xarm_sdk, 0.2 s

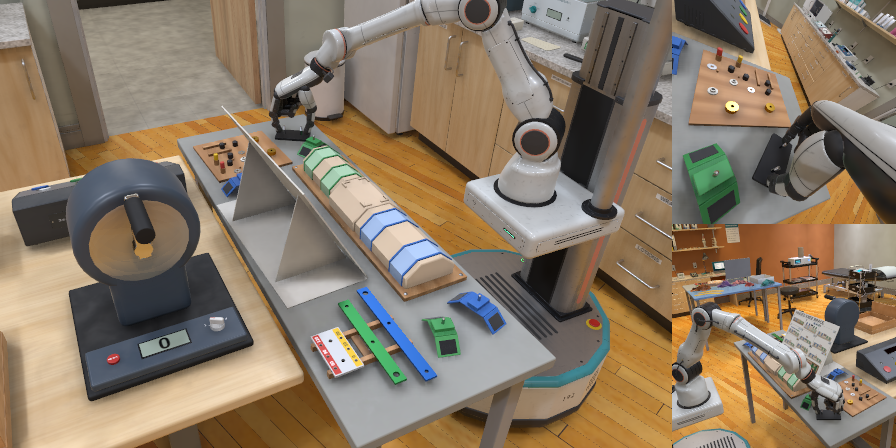R 563 -493 29, 1 0 -100, 86 -51 1, 42, tips 21 23 177, 21 110 178, 9 62 105, -14 57 94, -30 55 85. Base. Camera 1107 1013 825, -34 -73 -59, -91 41 2
arm.set_servo_cartesian([563.4, -492.5, 29.4, 179.7, -0.4, 59.4])
arm.set_gripper_position(260)
arm.move_thumb(21.0, 22.9, 176.8)
arm.move_index(21.5, 110.2, 178.2)
arm.move_middle(8.7, 61.8, 105.2)
arm.move_ring(-14.4, 57.1, 93.7)
arm.move_little(-30.4, 55.0, 84.7)
base.move(0.0, 0.0, 0.0)

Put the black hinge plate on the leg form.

arm.set_servo_cartesian([564.1, -493.2, 29.2, 179.7, -0.4, 59.3])
arm.set_gripper_position(215)
arm.move_thumb(21.0, 30.9, 176.8)
arm.move_index(21.5, 105.2, 178.2)
arm.move_middle(8.4, 62.1, 105.1)
arm.move_ring(-14.5, 57.1, 93.8)
arm.move_little(-30.0, 55.0, 84.7)
base.move(0.1, 0.0, 0.0)
